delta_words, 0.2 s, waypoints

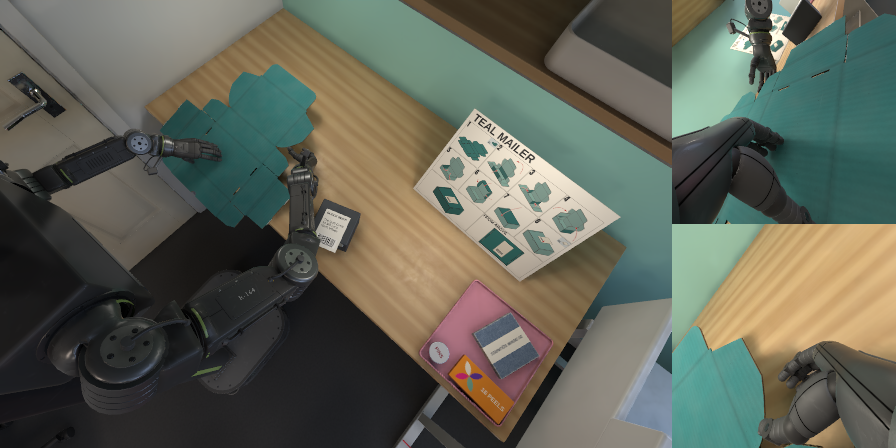R -117 871 567, -57 23 79, 68 67 30, 44, tips 13 11 105, 17 68 105, 3 68 105, -10 68 102, -23 70 92. L -429 921 562, 22 94 24, -97 23 0, 81, tips 12 11 103, 18 -89 104, 3 -91 105, -11 -90 102, -24 -88 86. Base. Camera 1736, 1 94 34, 100 -1 0

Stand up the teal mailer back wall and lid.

R left 38 away 49 tipaway 0 close 9t500505500i500495500m500495500r500495500l500497500 L right 1 down 5 away 1 tipnear 1 tipright 1 close 7t502492503i500500500m499504501 B500500500
